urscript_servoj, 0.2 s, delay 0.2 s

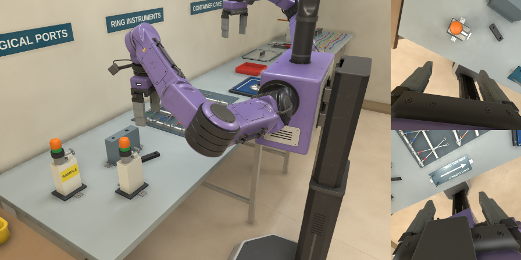R joints 155 48 69 104 84 140 -157, 358 -198 423, 0 0 -100, -34 -94 0, 94. L joints 156 80 50 115 -16 -140 -80, 390 374 286, 1 0 -100, 20 -98 0, 94. Torso joints 719. Base. Camera -119 1047 671, 41 -78 -47, -89 -46 0
servoj([2.7095, 0.8435, 1.2066, 1.8215, 1.4719, 2.4349, -2.7462]) # right
rq_move(0) # right
servoj([2.7310, 1.3964, 0.8783, 2.0088, -0.2754, -2.4505, -1.3879]) # left
rq_move(1) # left
set_torso([0.719])
set_base([0.000, 0.000, 0.0000])

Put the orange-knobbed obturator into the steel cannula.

servoj([2.7114, 0.8412, 1.2061, 1.8187, 1.4713, 2.4372, -2.7487]) # right
servoj([2.7316, 1.4214, 0.9286, 2.0484, -0.1661, -2.5551, -1.2654]) # left
set_torso([0.718])
set_base([0.000, 0.000, -0.0003])
